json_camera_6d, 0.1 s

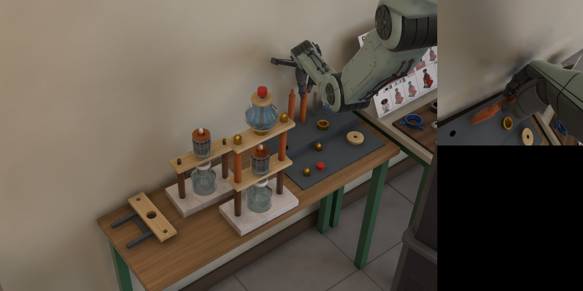R 291 -189 2153, 2 73 68, 38 -64 67, 15, tips 19 37 149, 31 70 151, 8 71 150, -13 49 79. Base. Camera 1509, -2 -73 -68
{"arm": {"position": [0.291, -0.189, 2.153], "rotation": [-0.925, -0.247, 0.288, 0.379, -0.637, 0.671], "gripper": 0.015, "thumb": [0.019, 0.037, 0.149], "index": [0.031, 0.070, 0.151], "middle": [0.008, 0.071, 0.150], "ring": [-0.013, 0.049, 0.079]}, "base": [0.000, 0.000, 0.000]}

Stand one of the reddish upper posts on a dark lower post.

{"arm": {"position": [0.291, -0.189, 2.153], "rotation": [-0.925, -0.247, 0.288, 0.379, -0.637, 0.672], "gripper": 0.000, "thumb": [0.022, 0.057, 0.143], "index": [0.030, 0.063, 0.148], "middle": [0.008, 0.064, 0.146], "ring": [-0.013, 0.049, 0.075]}, "base": [0.000, 0.000, 0.000]}
